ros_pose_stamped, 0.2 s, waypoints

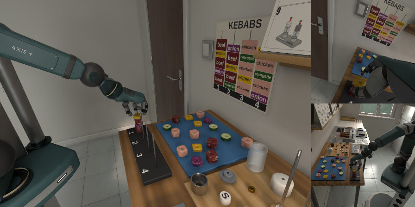R 310 384 104, -16 29 -94, 87 49 0, 25, tips 15 18 124, 15 73 125, 6 44 65. Base. Camera 654 -104 406, -42 81 -41, 90 43 -9
pose: {position: {x: 0.3105, y: 0.3840, z: 0.1039}, orientation: {x: -0.499, y: -0.850, z: -0.084, w: 0.146}}
gripper: {position: 0.0250}
thumb: {thumb_x: 0.0148, thumb_y: 0.0185, thumb_z: 0.1245}
index: {index_x: 0.0147, index_y: 0.0732, index_z: 0.1251}
middle: {middle_x: 0.0060, middle_y: 0.0437, middle_z: 0.0649}
base: {forward: 0.0000, left: 0.0000, turn_left: 0.000}

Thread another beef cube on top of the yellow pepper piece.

pose: {position: {x: 0.3105, y: 0.3842, z: 0.1357}, orientation: {x: -0.502, y: -0.848, z: -0.086, w: 0.146}}
gripper: {position: 0.0312}
thumb: {thumb_x: 0.0148, thumb_y: 0.0155, thumb_z: 0.1245}
index: {index_x: 0.0146, index_y: 0.0775, index_z: 0.1252}
middle: {middle_x: 0.0060, middle_y: 0.0437, middle_z: 0.0705}
